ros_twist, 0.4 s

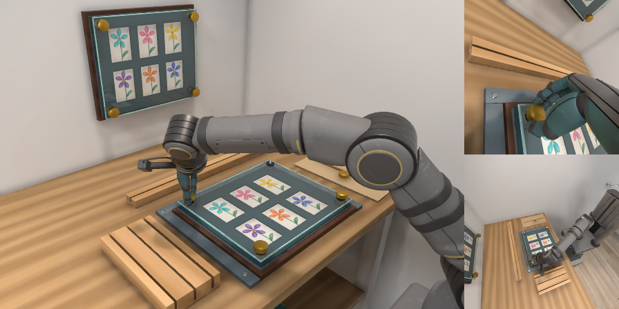R 580 165 52, 0 0 -100, 71 -70 0, 23, tips 11 21 104, 20 57 105, 5 56 105. Base. Camera 12 585 511, 64 -62 -45, -68 -73 2

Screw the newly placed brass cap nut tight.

twist: {linear: {x: 0.000, y: 0.000, z: -0.002}, angular: {x: 0.00, y: 0.00, z: 1.74}}
gripper: {position: 0.027}
thumb: {thumb_x: 0.001, thumb_y: -0.008, thumb_z: 0.001}
index: {index_x: 0.000, index_y: 0.008, index_z: 0.000}
middle: {middle_x: 0.000, middle_y: 0.006, middle_z: 0.000}
cmd_vel: {linear: {x: 0.000, y: 0.000}, angular: {z: 0.000}}
